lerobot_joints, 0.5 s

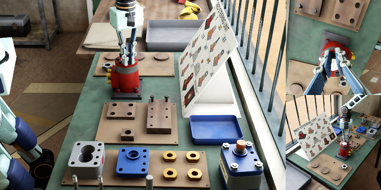R joints -17 28 -19 110 13 44 65, 486 15 968, -1 1 -100, -96 -28 1, 12. Torso joints 401. Base. Camera 314 -1095 1527, 16 83 -53, 98 -21 -2
{"j1.pos": -16.7, "j2.pos": 28.2, "j3.pos": -18.5, "j4.pos": 109.9, "j5.pos": 13.0, "j6.pos": 44.3, "j7.pos": 64.6, "grip.pos": 9, "t1.pos": 400.7, "forward.pos": 0.0, "left.pos": 0.0, "turn_left.pos": 0.0}

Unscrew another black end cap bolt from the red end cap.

{"j1.pos": -4.2, "j2.pos": 27.6, "j3.pos": -2.4, "j4.pos": 108.8, "j5.pos": 2.1, "j6.pos": 43.8, "j7.pos": 6.0, "grip.pos": 5, "t1.pos": 400.7, "forward.pos": -0.1, "left.pos": 0.1, "turn_left.pos": 0.0}
